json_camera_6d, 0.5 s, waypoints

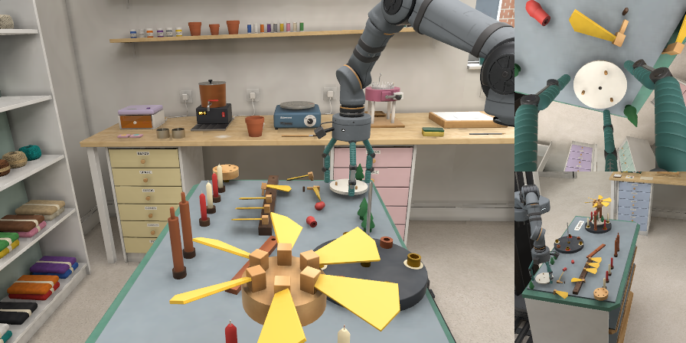R 256 38 1082, 3 94 33, -81 -17 57, 116. Base. Camera 1256, -4 -94 -33
{"arm": {"position": [0.256, 0.038, 1.082], "rotation": [-0.590, 0.283, -0.756, -0.806, -0.168, 0.567], "gripper": 0.116}, "base": [0.000, 0.000, 0.000]}

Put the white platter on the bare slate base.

{"arm": {"position": [0.256, 0.038, 1.082], "rotation": [-0.591, 0.283, -0.756, -0.806, -0.168, 0.567], "gripper": 0.097}, "base": [0.000, 0.000, 0.000]}
